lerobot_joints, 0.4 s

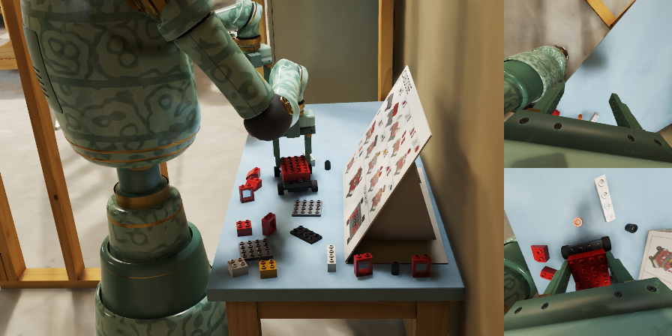R joints 33 11 -63 87 67 -111 26, 372 -34 790, 0 1 -100, 94 -34 0, 63. L joints 30 39 -43 114 93 -130 6, 380 220 895, 0 1 -100, 100 0 0, 83. Torso joints 399. Base. Camera -234 -1321 1440, 33 85 -42, 92 -39 -8
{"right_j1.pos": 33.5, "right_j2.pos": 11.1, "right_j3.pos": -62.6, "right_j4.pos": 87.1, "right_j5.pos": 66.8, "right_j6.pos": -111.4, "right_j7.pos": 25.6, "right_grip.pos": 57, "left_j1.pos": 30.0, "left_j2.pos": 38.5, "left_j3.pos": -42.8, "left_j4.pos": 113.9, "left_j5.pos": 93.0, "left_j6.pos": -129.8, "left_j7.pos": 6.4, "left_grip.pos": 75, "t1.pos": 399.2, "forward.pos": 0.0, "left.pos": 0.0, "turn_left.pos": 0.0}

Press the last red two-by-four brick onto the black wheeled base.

{"right_j1.pos": 33.5, "right_j2.pos": 11.1, "right_j3.pos": -62.5, "right_j4.pos": 87.1, "right_j5.pos": 67.0, "right_j6.pos": -111.6, "right_j7.pos": 25.6, "right_grip.pos": 75, "left_j1.pos": 29.9, "left_j2.pos": 38.5, "left_j3.pos": -42.8, "left_j4.pos": 113.9, "left_j5.pos": 93.0, "left_j6.pos": -129.8, "left_j7.pos": 6.4, "left_grip.pos": 75, "t1.pos": 399.2, "forward.pos": 0.0, "left.pos": 0.0, "turn_left.pos": 0.0}
